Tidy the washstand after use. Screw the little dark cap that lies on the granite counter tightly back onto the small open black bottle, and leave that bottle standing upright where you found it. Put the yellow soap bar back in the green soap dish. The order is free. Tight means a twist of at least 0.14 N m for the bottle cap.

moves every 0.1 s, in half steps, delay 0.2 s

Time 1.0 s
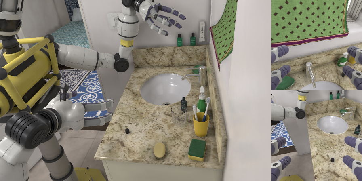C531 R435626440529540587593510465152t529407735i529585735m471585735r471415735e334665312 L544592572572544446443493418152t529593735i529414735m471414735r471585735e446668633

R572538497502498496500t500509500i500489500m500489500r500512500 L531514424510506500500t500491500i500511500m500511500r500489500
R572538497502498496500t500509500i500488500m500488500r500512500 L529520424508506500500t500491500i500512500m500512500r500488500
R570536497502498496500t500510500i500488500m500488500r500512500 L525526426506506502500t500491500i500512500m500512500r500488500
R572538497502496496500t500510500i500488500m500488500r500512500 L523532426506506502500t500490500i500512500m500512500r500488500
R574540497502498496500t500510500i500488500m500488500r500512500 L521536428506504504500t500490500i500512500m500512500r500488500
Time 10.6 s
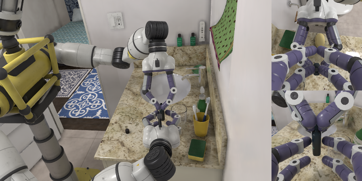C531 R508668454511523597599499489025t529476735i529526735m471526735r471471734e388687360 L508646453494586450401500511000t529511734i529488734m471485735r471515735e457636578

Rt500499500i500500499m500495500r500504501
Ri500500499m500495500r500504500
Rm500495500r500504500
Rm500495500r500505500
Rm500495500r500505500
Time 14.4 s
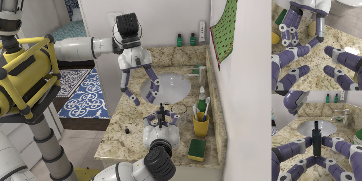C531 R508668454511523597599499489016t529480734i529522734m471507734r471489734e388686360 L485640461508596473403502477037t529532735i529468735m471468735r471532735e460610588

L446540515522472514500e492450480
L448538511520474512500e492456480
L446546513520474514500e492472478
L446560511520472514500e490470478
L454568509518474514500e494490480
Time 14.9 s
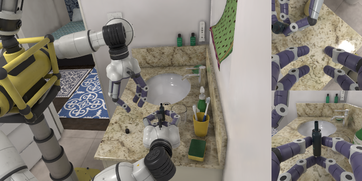C531 R508668454511523597599499489016t529480734i529522734m471507734r471489734e388686360 L471649465505600492411501454037t529532735i529468735m471468735r471532735e458598585

L458570512514480512500e500516484
L466568510508486510500
L480564506504492506500
L488550504
L494536502500500502500
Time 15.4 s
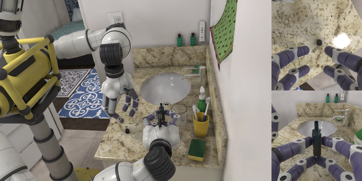C531 R508668454511523597599499489016t529480734i529522734m471507734r471489734e388687360 L458667469496600506423501436037t529532735i529468735m471468735r471532735e457598581

L498522502
L500508500
hold
hold
hold
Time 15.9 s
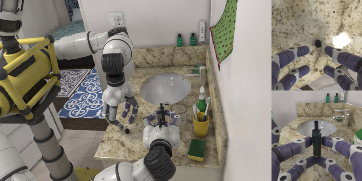C531 R508668454511523597599499489016t529480734i529522734m471507734r471489734e388687360 L457676470494600507424500435037t529532735i529468735m471468735r471532735e458603581

L500518498
L500534494
L498544494
L500540496
L500532498
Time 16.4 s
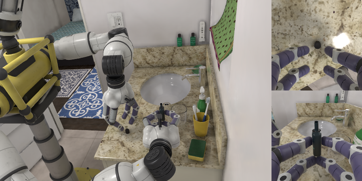C531 R508668454511523597599499489016t529480734i529522734m471507734r471489734e388687360 L457679469494600506424500435037t529532735i529468735m471468735r471532735e458605581

L498522500
L498512500
hold
hold
hold
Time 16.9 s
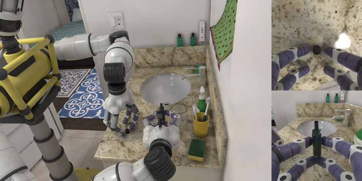C531 R508668454511523597599499489016t529480734i529522734m471507734r471489734e388687360 L456686468494600506424500435037t529531735i529468734m471468735r471532735e459609581

Lt500495500i500505500m500506500r500494500
hold
Lt500495500
Lt500495500i500505500m500506500r500494500
Lt500495500i500505500m500506500r500494500
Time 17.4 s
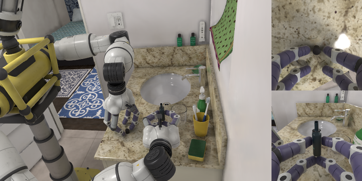C531 R508668454511523597599499489016t529480734i529522734m471507734r471489734e388687360 L456686468495600506424500435031t529528735i529471734m471473735r471527735e459609581

Lt500495500m500506500r500494500
Lt500495500i500505500m500506500r500494500
Lt500494500i500505500m500506500r500494500
Lt500494500m500506500r500494500
Lt500499500i500499500m500506500r500494500
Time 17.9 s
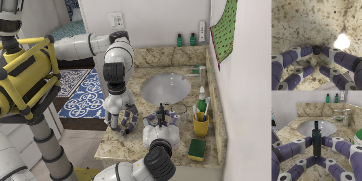C531 R508668454511523597599499489016t529480734i529522734m471507734r471489734e388687360 L456686468494600506424499435019t529523735i529477734m471481735r471519735e459609581

Lm500506500r500494500
Lt500500499m500506500r500494500
Lt500487495i500516494m500514493r500486493
Lt500477490i500531487m500527485r500473485
Lt500470486i500541480m500538477r500462477
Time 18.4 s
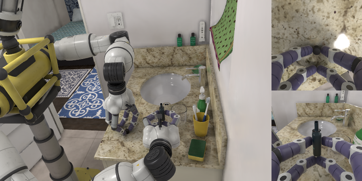C531 R508668454511523597599499489016t529480734i529522734m471507734r471489734e388687360 L456686468494600505424499435019t529522735i529477734m471488735r471511735e459610581

Lm500536479r500464479
R500500500498500502500 L502492502
R500498498496500502500 L502472502e498476496
R498496498496500502500 L504446500t500475488i500537482m500533481r500467481
R498496498496500502500 L506424498t500479491i500530487m500527486r500473486
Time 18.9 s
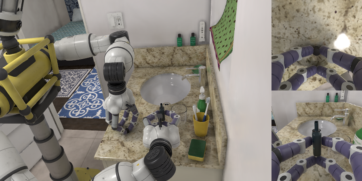C531 R508668454511524597599500489016t529480734i529522734m471507734r471489734e388687359 L456685468494600506424500435012t529518734i529480734m471491733r471509733e459609581

R500500500496500502500 L514416498t500476489i500534484m500530483r500470483
L524406498500496502500t500474488i500538482m500534481r500466481
L530404496498490504500t500472487i500540480m500536479r500464479e490448492
L538408494496484506500e490448494
R500502500 L548412495494476506500e486430504
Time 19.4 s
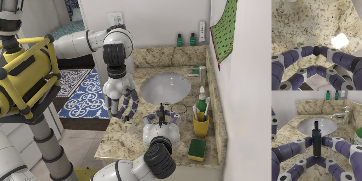C531 R508668454510527596599501489016t529480734i529522734m471507734r471489734e389684359 L460663468493600505426498433012t529518734i529480734m471491733r471509733e457598580

L554420495492470506500e488438506
L556432495490468506500e492464510
Ri500460480 L558450493488468506500
L558462493488466506500
L556468493488466504500
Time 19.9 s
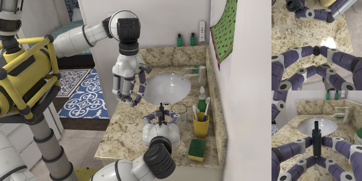C531 R508668454510527596599501489016t529480734i529522734m471507734r471489734e389685358 L475640466485599494448487416012t529518734i529480734m471491733r471509733e454584581

L556476493486466502500
L558484493486466502500
L558494493486470502500
L556502493488472500500e504508528
L550514495490476498500
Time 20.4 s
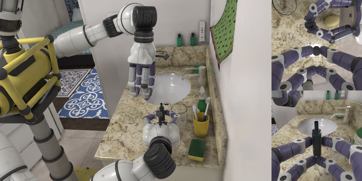C531 R508668454510527596599501489016t529480734i529522734m471507734r471489734e389685359 L491633463485596478477475406012t529518734i529480734m471491733r471509733e455585583

L544524496492484498500
L532530496494492498500
L518530498
L506520500
L500508500
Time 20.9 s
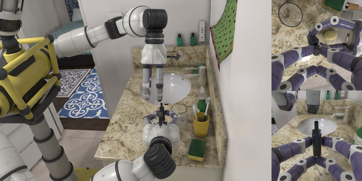C531 R508668454510527596599501489016t529480734i529522734m471507734r471489734e389685358 L501639462487595471490470405012t529518734i529480734m471491733r471509733e456588585

Lt500475488i500537482m500533481r500467481
Lt500480492i500530487m500526487r500474487
Lt500486494i500522491m500518491r500482491
L502502500t500488496i500519493m500515493r500485493
L504504500496500498500
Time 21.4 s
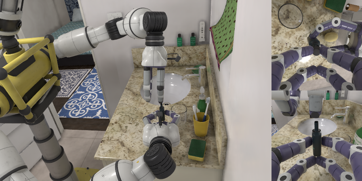C531 R508668454510527596599501489016t529480734i529522734m471507734r471489734e389685359 L501640461488595471489470405013t529518734i529480734m471490733r471509733e457590587

L504508500t500487495
L504508502t500485494i500521492m500517492r500483492
L500508498t500487495i500519493m500515493r500485493
L500508498
L500506498
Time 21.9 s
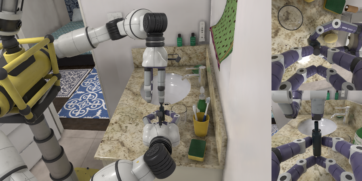C531 R508668454510527596599501489016t529480734i529522734m471507734r471489734e389685359 L502642462489595469489468406013t529519735i529479734m471490733r471510733e457591588

L500502496
L498500494
L498498494
L500500492506500498500
L500500490516500498500
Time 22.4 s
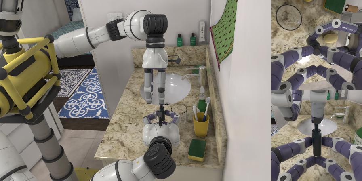C531 R508668454510527596599501489016t529480734i529522734m471507734r471489734e389685359 L502643460489595469489468406014t529519735i529479734m471490733r471510733e457592587

L498500488524500498500t500485494i500521492m500517492r500483492
L498502488528500496500t500483492i500525489m500521489r500479489
L500502490528500494500t500480491i500529487m500525487r500475487
L500502492530500494500t500477490i500533485m500529485r500471485e463470406
L498502494524500494500t500475488i500537482m500532482r500468482e469476424
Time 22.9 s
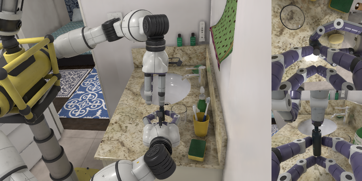C531 R508668454510526596599501489016t529480734i529522734m471507734r471489734e389685359 L502643459490599488489487401013t529518734i529479734m471490733r471510733e452586568

L498500496512500496500t500473487i500541480m500536480r500464480
Lt500475488i500538481m500533481r500467481
Lt500474488i500539481m500534481r500466481
Lt500479491i500532486m500527486r500473486
L498502500t500484494i500524490m500520491r500480491
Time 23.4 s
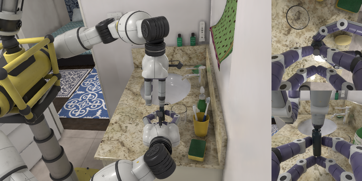C531 R508668454510527596599501489016t529480734i529522734m471507734r471489734e389685359 L502644459491600499489498401012t529518734i529480734m471491733r471509733e448583558

L500506500t500488495i500519492m500515493r500485493
L500510500
L500508500
L500506502500508500500
L502502506500522500500
